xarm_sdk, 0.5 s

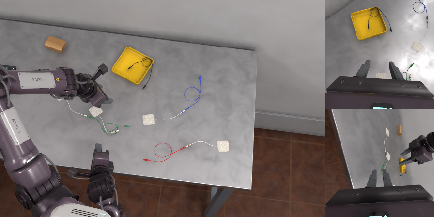R 300 304 60, 45 68 -58, 54 31 78, 16. L 448 448 62, 45 -4 -89, -9 -100 -1, 55. Camera 62 -177 1634, 29 26 -92, 74 -67 4
right.set_servo_cartesian([300.0, 303.9, 60.4, 126.7, -13.4, 136.9])
right.set_gripper_position(122)
left.set_servo_cartesian([448.2, 448.0, 62.2, -179.5, -26.6, -5.6])
left.set_gripper_position(429)

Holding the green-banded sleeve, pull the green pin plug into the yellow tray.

right.set_servo_cartesian([300.1, 304.0, 60.7, 126.7, -13.4, 136.9])
left.set_servo_cartesian([407.8, 438.7, 40.5, -179.6, -25.1, -6.0])
